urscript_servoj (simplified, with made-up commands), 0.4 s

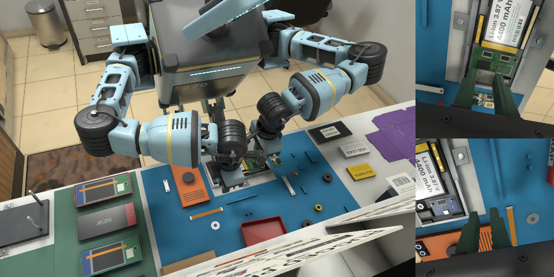R joints 129 24 -90 97 97 -92 -18, 506 -74 59, 0 0 -100, 100 3 0, 16. L joints 139 25 -102 112 104 -79 -5, 435 67 51, -1 -1 -100, -100 -3 1, 24. Torso joints 337. Base. Camera 882 -269 770, -60 22 -77, 30 95 4
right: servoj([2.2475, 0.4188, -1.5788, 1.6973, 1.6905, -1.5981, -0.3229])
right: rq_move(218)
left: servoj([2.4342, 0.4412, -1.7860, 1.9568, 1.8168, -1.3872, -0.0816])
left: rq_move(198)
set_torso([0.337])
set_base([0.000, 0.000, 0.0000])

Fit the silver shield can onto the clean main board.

right: servoj([2.1993, 0.5276, -1.5889, 1.6117, 1.6395, -1.5882, -0.5187])
left: servoj([2.4092, 0.4199, -1.7988, 1.9410, 1.7867, -1.3654, -0.0743])
left: rq_move(255)
set_base([0.000, 0.000, -0.0003])
